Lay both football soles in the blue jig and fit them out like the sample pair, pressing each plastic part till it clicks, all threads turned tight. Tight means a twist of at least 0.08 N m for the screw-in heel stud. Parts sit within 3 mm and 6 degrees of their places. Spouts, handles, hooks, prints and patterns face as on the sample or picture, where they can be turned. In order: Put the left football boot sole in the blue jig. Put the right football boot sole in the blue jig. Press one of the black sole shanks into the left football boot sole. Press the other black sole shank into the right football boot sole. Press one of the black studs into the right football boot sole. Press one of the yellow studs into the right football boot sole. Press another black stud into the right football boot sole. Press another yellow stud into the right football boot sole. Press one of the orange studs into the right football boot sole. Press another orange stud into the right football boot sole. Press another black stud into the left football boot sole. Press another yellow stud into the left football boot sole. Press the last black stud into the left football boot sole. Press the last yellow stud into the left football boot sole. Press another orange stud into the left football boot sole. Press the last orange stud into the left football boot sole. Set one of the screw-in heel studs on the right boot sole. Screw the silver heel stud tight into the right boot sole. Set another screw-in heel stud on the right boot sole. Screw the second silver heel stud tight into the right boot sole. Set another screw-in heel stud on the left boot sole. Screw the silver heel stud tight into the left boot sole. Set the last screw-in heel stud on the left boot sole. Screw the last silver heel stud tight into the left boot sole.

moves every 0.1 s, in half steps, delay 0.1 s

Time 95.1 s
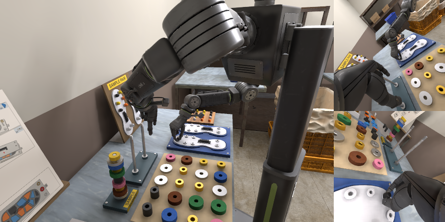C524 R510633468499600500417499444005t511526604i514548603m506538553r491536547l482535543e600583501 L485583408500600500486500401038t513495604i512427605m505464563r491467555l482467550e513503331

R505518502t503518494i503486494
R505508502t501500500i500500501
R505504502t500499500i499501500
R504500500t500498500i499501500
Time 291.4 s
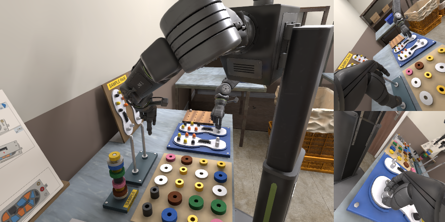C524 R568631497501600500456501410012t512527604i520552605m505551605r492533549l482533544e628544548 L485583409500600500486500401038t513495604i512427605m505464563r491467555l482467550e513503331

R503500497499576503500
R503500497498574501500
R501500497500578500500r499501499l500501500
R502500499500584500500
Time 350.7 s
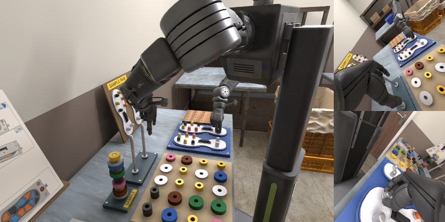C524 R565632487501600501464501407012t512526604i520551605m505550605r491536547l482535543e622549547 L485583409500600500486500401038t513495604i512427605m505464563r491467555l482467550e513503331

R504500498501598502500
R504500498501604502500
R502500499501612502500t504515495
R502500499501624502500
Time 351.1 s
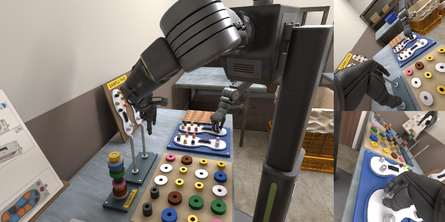C524 R565632486501600500417501444012t511526604i520550605m504550604r491536547l482535542e638555537 L485583409500600500486500401038t513495604i512427605m505464563r491467555l482467550e513503331

R502500499502636504500
R503500501503646503500
R505500502503650501500t506515495e548562287
R505500502503652501500t503508498i500498499m500497499
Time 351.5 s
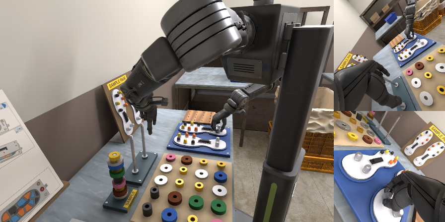C524 R565632486500600499400501509012t510526604i520549605m504550604r491536547l482535542e653565514 L485583409500600500486500401038t513495604i512427605m505464563r491467555l482467550e513503331

R505500502503654501500t500499500i500499500m500499500
R505498502502628499500t499498500i500501500m500501500e467526281
R507498501504584498500t500498500m500501500
R507498501503518497500t500498500i500502500m500502500e495494424
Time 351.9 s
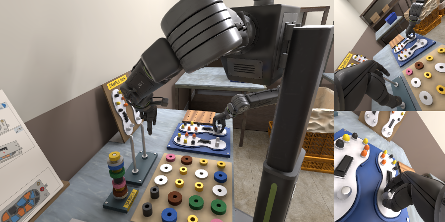C524 R564632486499600499437500578014t510524604i520550605m504552605r491536547l482535542e653573479 L485583408500600500486500401038t513495604i512427605m505464563r491467555l482467550e513503331

R505500502502450499500t500497500i500503500m500502499
R503500503500398500500t501496500i499507500m500506499r500500502l500499503
R503500501500370500500t502497501i499507500m501505500r500499503
R501498502500358500500i500505500r500498506l501498505e508460728
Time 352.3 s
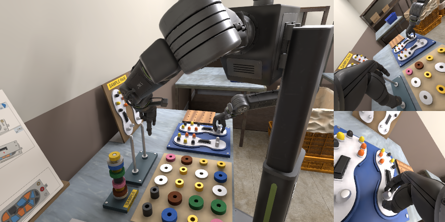C524 R565632486500600500437500577019t510522604i520553605m504554605r491536547l482535542e655571477 L485583408500600500486500401038t513495604i512427605m505464563r491467555l482467550e513503331

R500498500500354500500l500500503
R503500503500356500500t501500500r500500503l500500502
R506500504497362499500r500500502l500500501
R508500508497374499500l500500501
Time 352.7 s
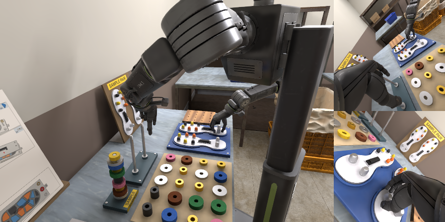C524 R564632485500600501401500511027t512519605i520559605m505559605r491534553l482534547e654565512 L485583409500600500486500401038t513495604i512427605m505464563r491467555l482467550e513503331

R508498508497386499500r500500502
R506498508499396498500l501500501
R503498507499402498500
R503498507499404498500
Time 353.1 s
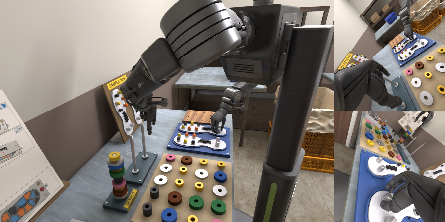C524 R565632486500600501421500439027t512520605i520559605m505559605r491534555l481534549e640556536 L485583409500600500486500401038t513495604i512427605m505464563r491467555l482467550e513503331

R502500505499404498500l500499501
R502500504499400498500
R501498502497390499500
R500496500497402499500
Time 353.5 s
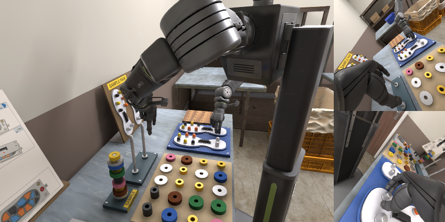C524 R565632486500600501462501408027t512520605i520559605m505559605r491534555l482533550e624551545 L485583409500600500486500401038t513495604i512427605m505464563r491467555l482467550e513503331

R502496499497434499500
hold
hold
hold
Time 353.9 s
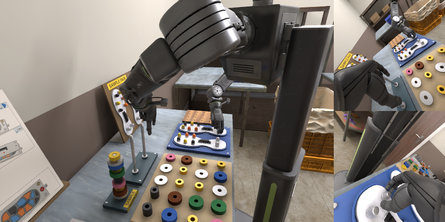C524 R565632487500600500501500400027t512520605i520559605m505559605r491534555l482533550e613551547 L484583409500600500486500401038t513495604i512427605m505464563r491467555l482467550e513503331

hold
hold
hold
R500500500t500502500
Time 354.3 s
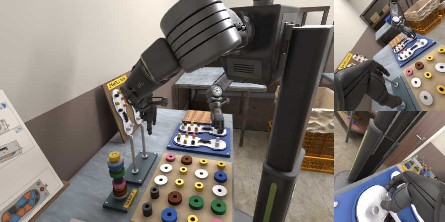C524 R565632486500600500504500400027t512520605i520559605m505559605r491534555l482533550e613551547 L485583409500600500486500401038t513495604i512427605m505464563r491467555l482467550e513503331

R499500498t501507499i500497500m500498500r500500499
Rt500503500i500498500r501500500
Rt500505500i500495500m500495500
R502498499t500499500i500495500m500495500r500500501
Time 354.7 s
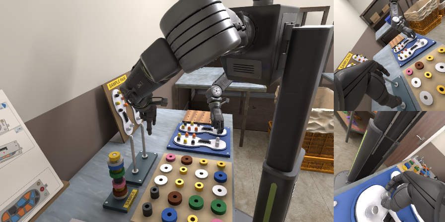C524 R565632486500600500504500400022t513523604i520558605m505557605r492534555l482533550e612551547 L485583409500600500486500401038t513495604i512427605m505464563r491467555l482467550e513503331

Ri500495500m500495500
Ri500495500m500495500
Ri500495500m500495500
Ri500495500m500495500
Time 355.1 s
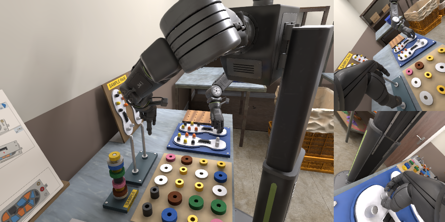C524 R565632486500600500504500400017t513523604i520552605m505552605r492534556l482533550e612551547 L485583409500600500486500401038t513495604i512427605m505464563r491467555l482467550e513503331

Ri499500500m500495500
Rt500506499i499498499m500498499r500500499
Rt501514497i499495498m500496498r500500498l501500498
Rt501516496i499493498m500496497
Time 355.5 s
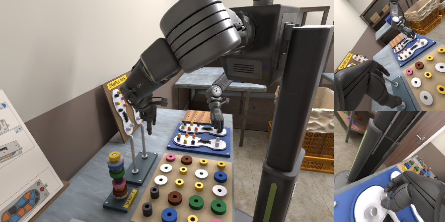C524 R565632486500600500504500400014t513522604i520550605m505548606r492534555l482533550e612551547 L485583409500600500486500401038t513495604i512427605m505464563r491467555l482467550e513503331

R502500499500504500500t501514496m499495497r500500497
R502500499501524502500t501514496i499492498m499493497l501500498
R502502499501546502500r500500498
R503502501501562502500i498491497r500500498l500500498
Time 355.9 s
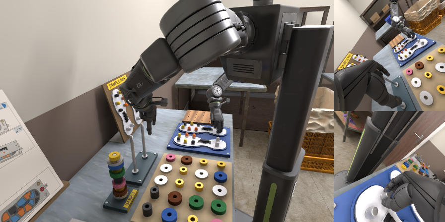C524 R565632486500600500498500400012t512524604i520549606m505548605r492534552l483533547e613551547 L485583409500600500486500401038t513495604i512427605m505464563r491467555l482467550e513503331

R503502501498564501500t503515496r500500498l500500498
R502500499500486500500m500493497r500500498
Rt504516495r500500498l500500498
R500500500500462500500r500500498l500501498
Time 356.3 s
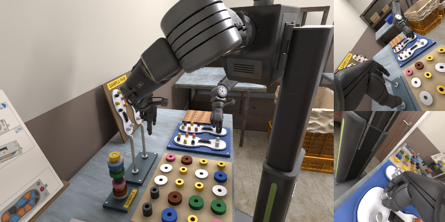C524 R565632486500600501481501402011t512524604i520549606m505547605r492534550l482533545e620551546 L485583409500600500486500401038t513495604i512427605m505464563r491467555l482467550e513503331

hold
hold
R504500500500512500500t500518494i498489496r500501499l500501499
R504502500498526501500t500519494
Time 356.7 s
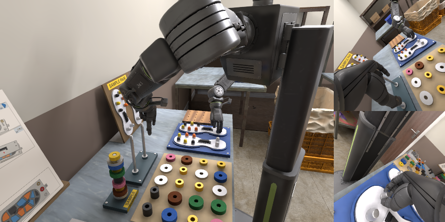C524 R564632486500600500491500400011t514524604i520549606m505546605r492534548l482534543e615550547 L485583409500600500486500401038t513495604i512427605m505464563r491467555l482467550e513503331

R504502500498538501500t500520493m500493496
R504502500498542501500r500501499l500501500
R504502500500542500500t502520493
R504500500500544500500
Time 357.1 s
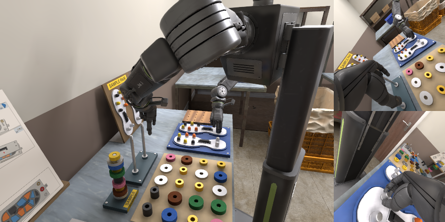C524 R565632486500600500472500404011t511525604i520549606m506548605r492535547l482535543e620550546 L485583409500600500486500401038t513495604i512427605m505464563r491467555l482467550e513503331

R504500498501544502500
R504500500500542500500
R504500498500530500500t505519494m499491496r499501500
hold
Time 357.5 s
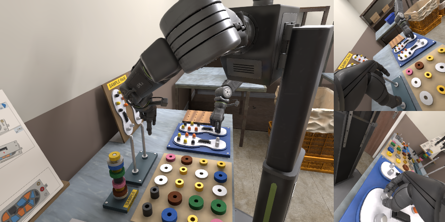C524 R565632486500600500453500412011t510525604i520549606m506548605r492535547l482535543e626551545 L485583409500600500486500401038t513495604i512427605m505464563r491467555l482467550e513503331

hold
hold
Rt506519494
hold
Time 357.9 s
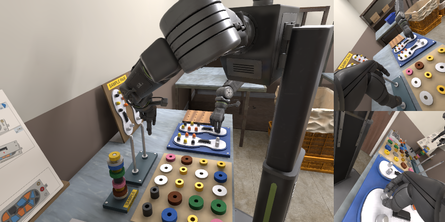C524 R565632486500600500447500415011t510525604i520549606m506548605r491536547l482535543e628551544 L485583409500600500486500401038t513495604i512427605m505464563r491467555l482467550e513503331

R504502500500502500500
R504502500500510500500
R504502500500522500500t507520493
R504502500501532502500
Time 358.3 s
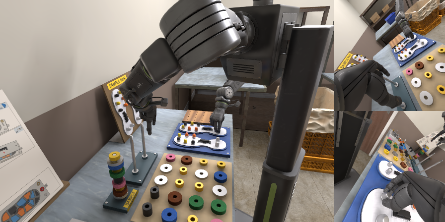C524 R565632486500600500445500417011t511525604i520549606m506548605r491536547l482535543e628551544 L485583409500600500486500401038t513495604i512427605m505464563r491467555l482467550e513503331

R504500500501536502500
R504500500500538500500
R504502498500540500500
R505502498500540500500
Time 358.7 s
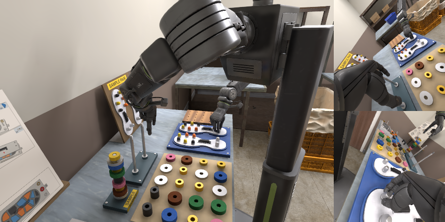C524 R565632487500600500430500429011t513525604i520549606m506547605r491536547l482535543e634553541 L485583409500600500486500401038t513495604i512427605m505464563r491467555l482467550e513503331

R505502498500540500500
R506502499500530500500
hold
hold
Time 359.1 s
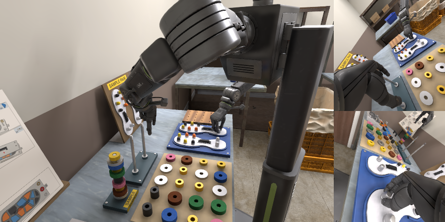C524 R564632487500600500417500444011t513525604i520549606m505548605r491536547l482535543e640556536 L485583409500600500486500401038t513495604i512427605m505464563r491467555l482467550e513503331

hold
hold
hold
R505500498500512500500
R505500498500524500500
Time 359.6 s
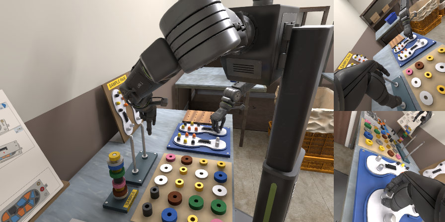C524 R565632487500600500416500445011t513525604i520549606m505548605r491536547l482535543e641556535 L485583409500600500486500401038t513495604i512427605m505464563r491467555l482467550e513503331

R505502498500534500500
R505502498500538500500
R505502498500540500500
R505502498500542500500
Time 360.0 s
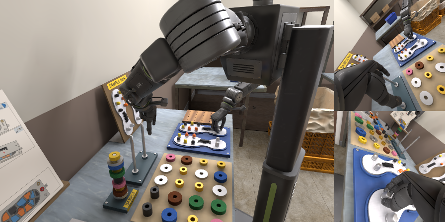C524 R565632487500600500409500458011t513525604i520549606m505548605r491536547l482535543e645558531 L485583409500600500486500401038t513495604i512427605m505464563r491467555l482467550e513503331

R505502498500542500500
R505502498500540500500
R505502498500528500500
Rt504519493i498488495
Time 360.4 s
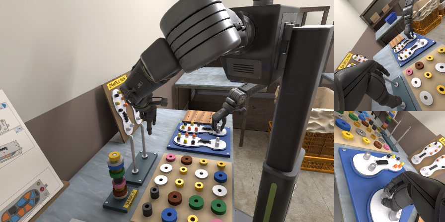C524 R565632487500600500403500477011t513525604i520549606m506548605r491536547l482535543e650561523 L485583409500600500486500401038t513495604i512427605m505464563r491467555l482467550e513503331

hold
hold
hold
R505500496500514500500
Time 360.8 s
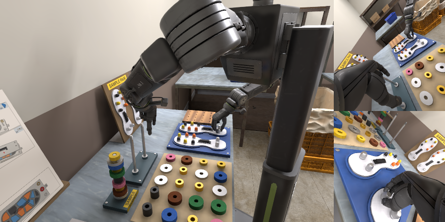C524 R565632487499600500401499486011t513525604i521549606m506548605r491536547l482535543e651562521 L485583409500600500486500401038t513495604i512427605m505464563r491467555l482467550e513503331

R505500496500528500500
R505500496500538500500
R505500496500542500500
R505500496500544500500e517518440
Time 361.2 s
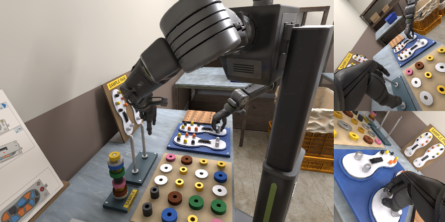C524 R565632487499600500400499500011t512525604i521549606m506548605r491536547l482535543e653563516 L485583409500600500486500401038t513495604i512427605m505464563r491467555l482467550e513503331

R505500496500544500500
R505500496499544498500t505518494
R505500496499542498500
R505500496500530500500
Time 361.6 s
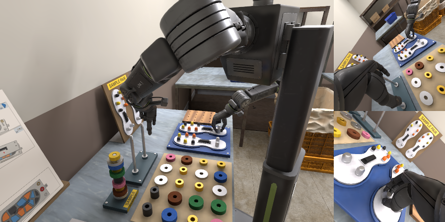C524 R565632487500600500402500521011t512526604i521550606m506548605r491536547l482535543e656566507 L485583409500600500486500401038t513495604i512427605m505464563r491467555l482467550e513503331

R505500496500518500500
hold
hold
hold
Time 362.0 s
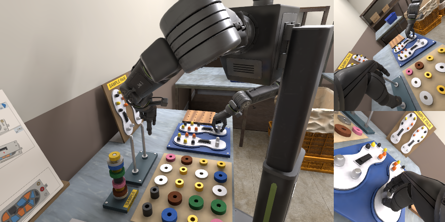C524 R565632487500600500406500534011t513526604i521550606m506549606r491536547l482535543e657567501 L485583409500600500486500401038t513495604i512427605m505464563r491467555l482467550e513503331

R503500497500516500500
R505500496500532500500
R505500496500544500500
R505500496500546500500
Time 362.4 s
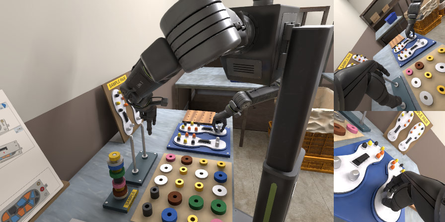C524 R565632487499600500409500542011t513526604i521550606m506549606r491536547l482535543e657568497 L485583409500600500486500401038t513495604i512427605m505464563r491467555l482467550e513503331

R505502496499540498500t506518494i497487495m499489495
R503502497499530498500
R503500497500524500500
R503500497500520500500
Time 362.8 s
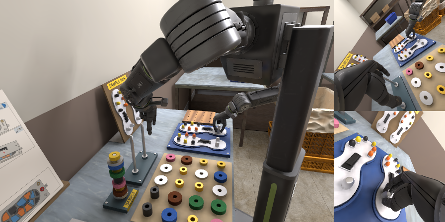C524 R565632487500600500420500560011t512526604i522549606m506549606r491536547l482535543e657570487 L485583409500600500486500401038t513495604i512427605m505464563r491467555l482467550e513503331

R503500497500518500500
R503500497500520500500
R503500497500528500500
R503500497500536500500
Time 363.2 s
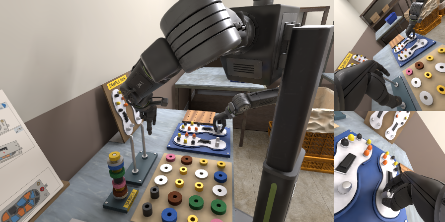C524 R565632487500600500427499568011t512526604i522549606m505549606r491536547l482535543e656571482 L485583409500600500486500401038t513495604i512427605m505464563r491467555l482467550e513503331

R503500497499536498500
R502500499500496500500
hold
hold
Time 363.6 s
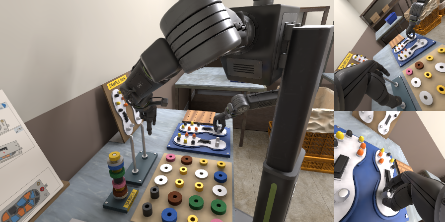C524 R565632487500600500436500577010t512526604i522549606m505549606r491536547l482535543e654572475 L485583408500600500486500401038t513495604i512427605m505464563r491467555l482467550e513503331

Rt508517494i496487495m499489494
hold
R502500499500502500500
R501500497498514501500
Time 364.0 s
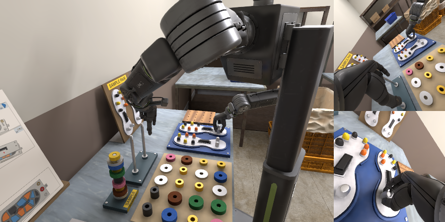C524 R565632487500600501431499572010t513526604i522550606m505548605r491536547l482535543e656571478 L485583409500600500486500401038t513495604i512427605m505464563r491467555l482467550e513503331

R500500496497530499500
R500500496497542499500
R500500496499546498500m500491496e473508438
R500500496500536500500
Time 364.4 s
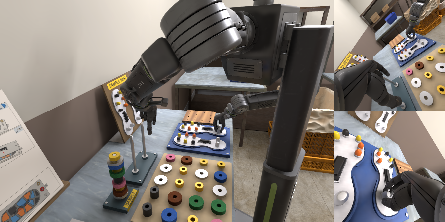C524 R565632487500600500442500582010t512526604i522549606m505548605r491536547l482535543e654572473 L485583409500600500486500401038t513495604i512427605m505464563r491467555l482467550e513503331

Ri496486494m500490495
hold
hold
hold
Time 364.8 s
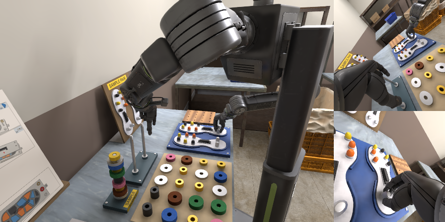C524 R565632487500600500452500588010t511526604i522549605m506549606r491536547l482535543e651572467 L485583409500600500486500401038t513495604i512427605m505464563r491467555l482467550e513503331

R502500499500500500500t510517494m498489494
hold
hold
hold
R503500501t511518494i495485494m501492497
